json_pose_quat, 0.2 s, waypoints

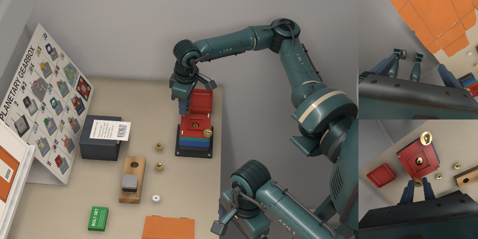R 221 -578 125, 0 0 -100, 80 60 0, 23. L 410 -73 247, 0 0 -100, 0 -100 0, 110. Base. Camera 877 372 1268, -39 -58 -72, -84 54 2
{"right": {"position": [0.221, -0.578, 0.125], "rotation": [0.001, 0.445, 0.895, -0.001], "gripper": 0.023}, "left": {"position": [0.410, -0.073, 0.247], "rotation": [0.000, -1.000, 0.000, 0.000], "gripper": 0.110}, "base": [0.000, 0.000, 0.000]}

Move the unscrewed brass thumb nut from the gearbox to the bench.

{"right": {"position": [0.243, -0.537, 0.133], "rotation": [0.001, 0.569, 0.822, -0.001], "gripper": 0.013}, "left": {"position": [0.410, -0.073, 0.246]}}
